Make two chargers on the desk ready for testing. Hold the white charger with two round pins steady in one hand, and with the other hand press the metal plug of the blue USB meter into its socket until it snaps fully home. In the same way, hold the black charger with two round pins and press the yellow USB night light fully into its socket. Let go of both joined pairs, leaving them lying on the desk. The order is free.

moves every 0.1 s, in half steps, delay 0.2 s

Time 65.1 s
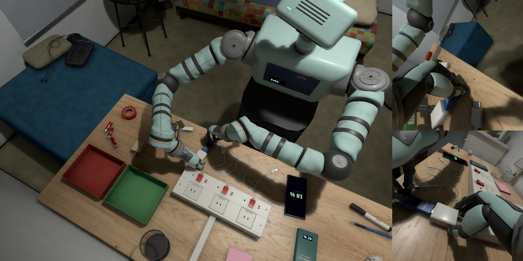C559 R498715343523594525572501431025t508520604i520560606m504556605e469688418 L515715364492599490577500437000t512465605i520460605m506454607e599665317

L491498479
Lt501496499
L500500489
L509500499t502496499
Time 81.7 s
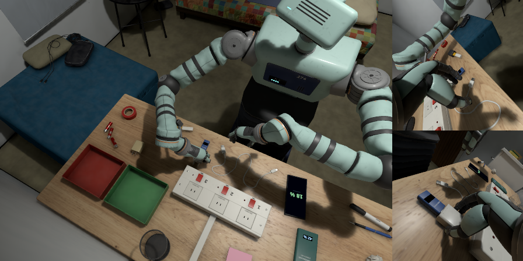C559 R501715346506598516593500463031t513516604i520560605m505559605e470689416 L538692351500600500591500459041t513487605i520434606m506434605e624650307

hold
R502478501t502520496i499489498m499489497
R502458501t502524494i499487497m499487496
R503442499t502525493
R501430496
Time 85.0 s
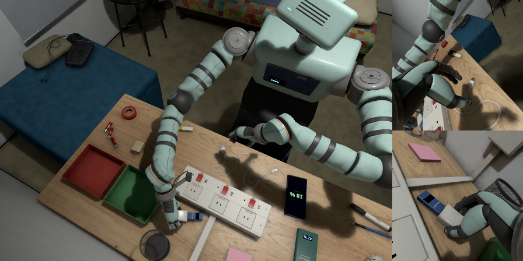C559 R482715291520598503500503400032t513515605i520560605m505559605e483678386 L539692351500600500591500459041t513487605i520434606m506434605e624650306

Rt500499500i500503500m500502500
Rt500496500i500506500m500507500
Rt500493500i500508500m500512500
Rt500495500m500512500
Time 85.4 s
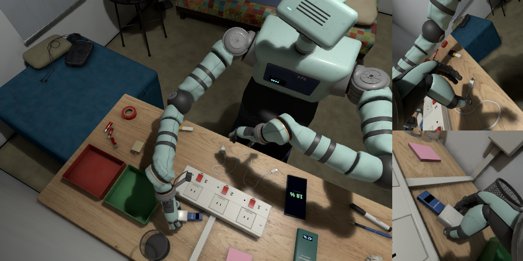C559 R482715291520598503500503400036t513513605i520563605m505561605e483678386 L539692351500600500591500459041t513487605i520434606m506434605e624650306

Rt500498500m500510500
hold
Rm501503500
hold
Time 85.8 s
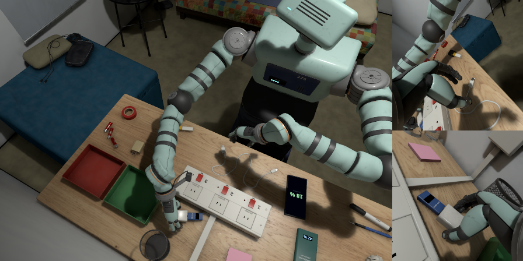C559 R482715291520598503500503400051t512508605i520570605m505573605e483678386 L539692351500600500591500459041t513487605i520434606m506434605e624650306

Rm501500500
Rm500499500
Rm500498500
Rm500497500
R503494503m500497500
R503482503m500497500
R500464504
R500448506
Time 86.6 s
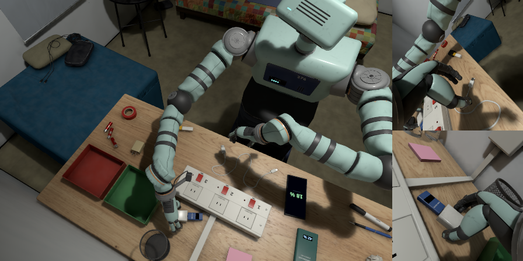C559 R482715291520598503500503400050t512508605i520570605m506572605e483678386 L539693351500600500591500459041t513487605i520434606m506434605e624650306

R499438508
R496430516
R492424521
R491430524
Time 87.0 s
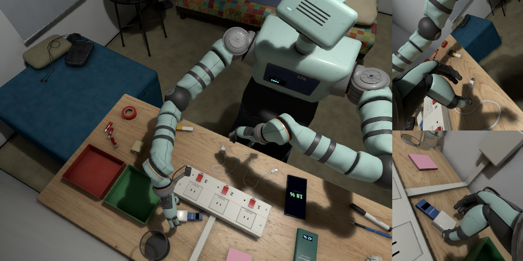C559 R482704292520598503500503400050t512508605i520570605m506570605e481674386 L539692351500600500591500459041t513487605i520434606m506434605e624650306

R493442525
R492456522
R493468519
R498482512
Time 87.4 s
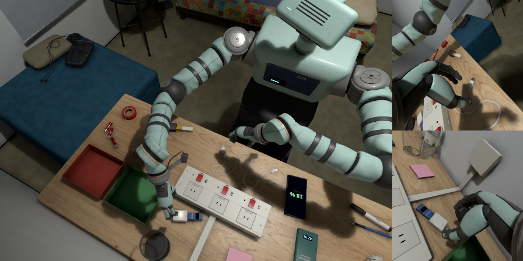C559 R479690297519598503500503400050t512508605i520570605m506570605e477668389 L539692351500600500591500459041t513487605i520434606m506434605e624650306

hold
hold
hold
hold
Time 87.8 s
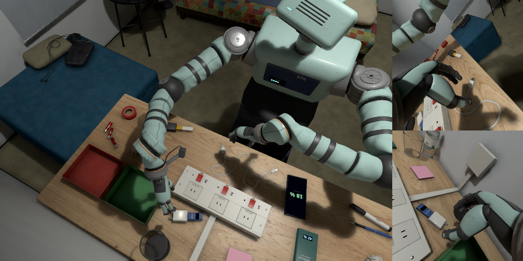C559 R478688299520598503500503400050t512508605i520570605m506570605e475667391 L539692351500600500591500459041t513487605i520434606m506434605e624650306

hold
hold
hold
hold
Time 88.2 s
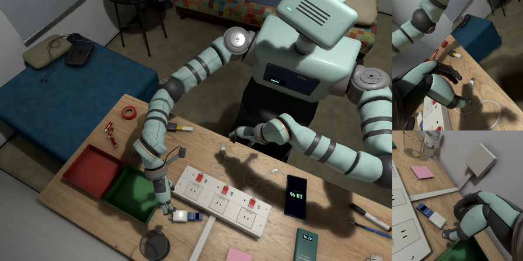C559 R478688299520598503500503400050t512508605i520570605m506570605e475667391 L539692351500600500591500459041t513487605i520434606m506434605e624650306

hold
hold
hold
hold
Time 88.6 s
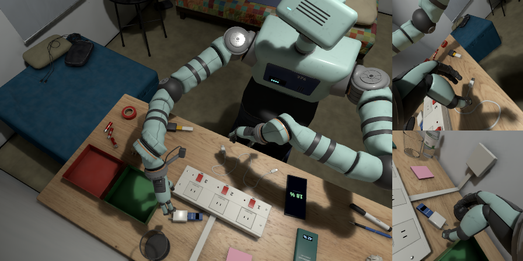C559 R478688299520598503500503400050t512508605i520570605m506570605e475667391 L538692351500600500591500459041t513487605i520434606m506434605e624650306

done
